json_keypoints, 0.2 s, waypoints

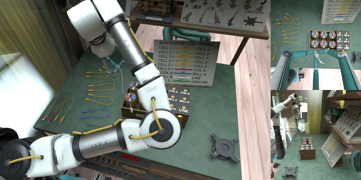R 444 -359 454, 33 -12 -93, -48 -87 -6, 8, tips 0 -11 199, 9 5 199, -9 6 199. Base. Camera -80 -557 992, 60 14 -78, 19 -98 -3
{"arm": {"points": [404.1, -344.8, 566.6, 451.1, -346.8, 455.3, 437.4, -371.6, 453.6], "thumb": [0.0, -11.0, 198.7], "index": [8.7, 4.8, 199.0], "middle": [-9.3, 5.7, 199.3]}, "base": [0.0, 0.0, 0.000]}

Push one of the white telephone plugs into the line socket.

{"arm": {"points": [375.1, -416.2, 551.1, 415.6, -427.1, 438.2, 400.5, -440.1, 435.8], "thumb": [0.0, -9.7, 198.2], "index": [-1.9, 2.9, 195.1], "middle": [2.6, 3.3, 195.3]}, "base": [-0.1, 0.1, 0.000]}
